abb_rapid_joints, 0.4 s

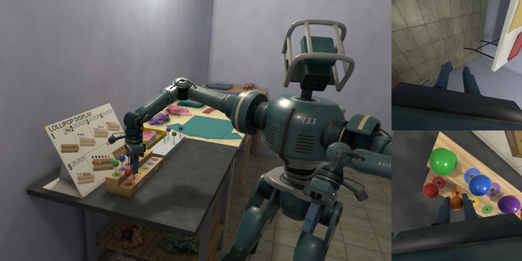R joints -48 105 31 90 -79 72 29, 416 -500 81, 0 0 -100, -35 -94 0, 25. L joints 95 65 -89 141 61 -83 -12, 409 217 182, 57 0 -82, 82 1 57, 28. Torso joints 354. Base. Camera 1122 424 659, -72 -62 -33, -67 74 7
T_ROB_R: MoveAbsJ [-48.3,105.5,31.2,90.4,-79.1,72.3,29.4], vmax, fine, tool0;
T_ROB_R: g_MoveTo 25.2;
T_ROB_L: MoveAbsJ [95.0,65.4,-89.4,140.9,61.4,-83.1,-12.4], vmax, fine, tool0;
T_ROB_L: g_MoveTo 28.1;
Set_torso [353.7];
Set_base [0.0,0.0,0.0];

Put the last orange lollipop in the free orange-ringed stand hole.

T_ROB_R: g_MoveTo 40.2;
